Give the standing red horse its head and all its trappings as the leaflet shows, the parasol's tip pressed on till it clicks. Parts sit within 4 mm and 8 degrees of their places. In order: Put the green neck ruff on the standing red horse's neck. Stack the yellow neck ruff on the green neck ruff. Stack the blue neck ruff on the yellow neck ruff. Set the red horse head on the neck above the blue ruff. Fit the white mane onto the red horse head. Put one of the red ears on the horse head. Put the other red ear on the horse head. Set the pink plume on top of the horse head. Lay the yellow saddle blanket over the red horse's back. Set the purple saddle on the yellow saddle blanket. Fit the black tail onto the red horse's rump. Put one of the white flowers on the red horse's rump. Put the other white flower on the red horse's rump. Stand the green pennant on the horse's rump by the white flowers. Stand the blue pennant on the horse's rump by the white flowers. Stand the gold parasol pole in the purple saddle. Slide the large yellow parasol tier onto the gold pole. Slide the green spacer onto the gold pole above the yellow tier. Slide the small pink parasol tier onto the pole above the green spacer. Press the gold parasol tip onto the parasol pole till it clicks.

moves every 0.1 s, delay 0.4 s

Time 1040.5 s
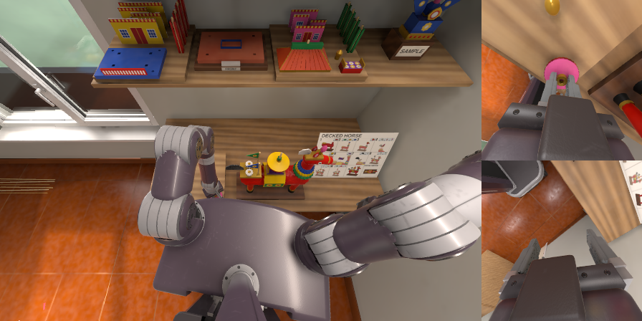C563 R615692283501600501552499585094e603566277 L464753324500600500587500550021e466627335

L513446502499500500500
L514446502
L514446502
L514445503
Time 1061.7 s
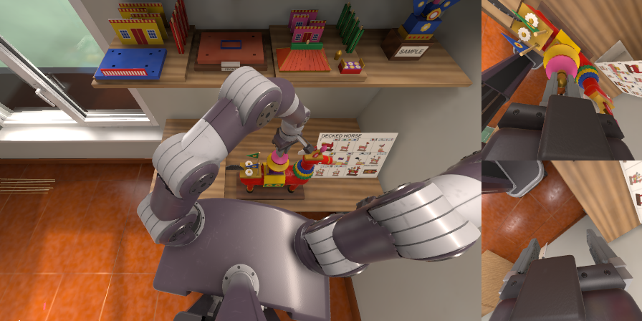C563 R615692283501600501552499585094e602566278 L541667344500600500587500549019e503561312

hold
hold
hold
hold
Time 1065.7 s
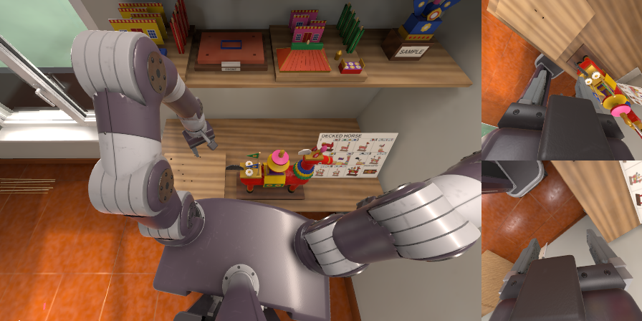C563 R615692283501600501552499585094e602566277 L461659342501600500587499549060e460542306

L462509486
L475513490
L488515496
L496510498
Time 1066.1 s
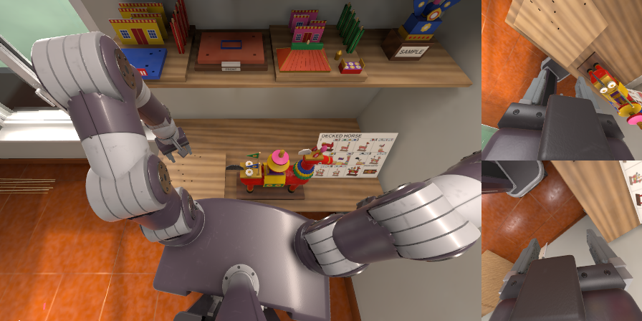C563 R615692283501600501552499585094e602566277 L439662337501600500587499549060e449543305

L499503499
hold
hold
hold
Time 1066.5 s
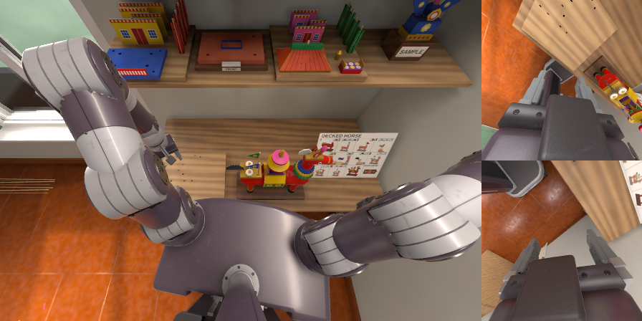C563 R615692283501600501552499585094e603566277 L431667334501600500587499549060e443546307

hold
hold
hold
hold
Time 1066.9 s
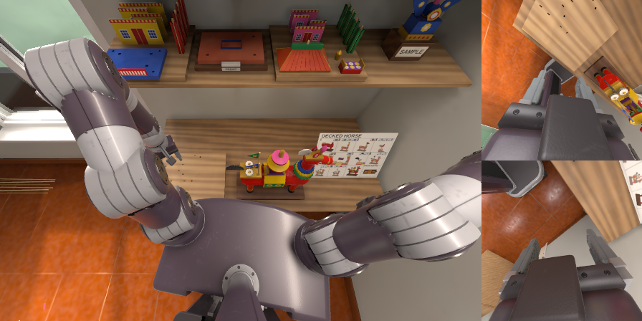C563 R615692283501600501552499585094e602566277 L431667334500600500587500549060e442546308

hold
hold
hold
hold
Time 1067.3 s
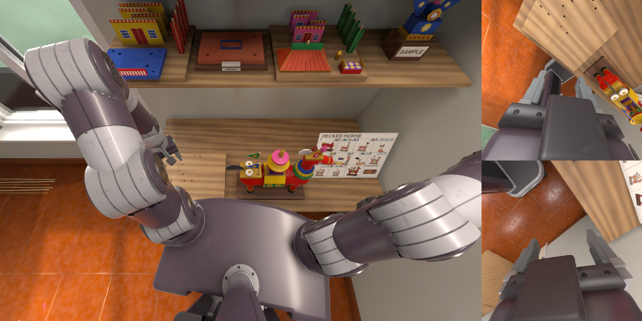C563 R615692283501600501552499585094e603566277 L431667334500600500587500549060e442546308

hold
hold
hold
hold
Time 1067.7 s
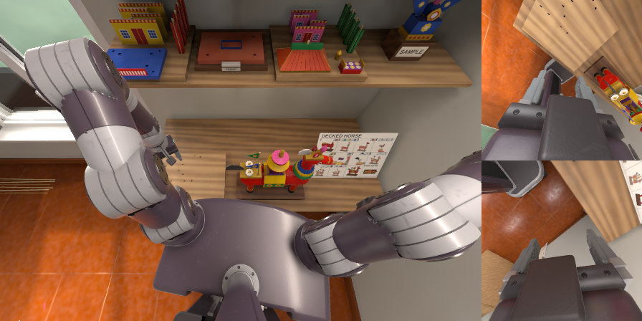C563 R615692283501600501552499585094e602566277 L431667334500600500587500549060e442546308

done
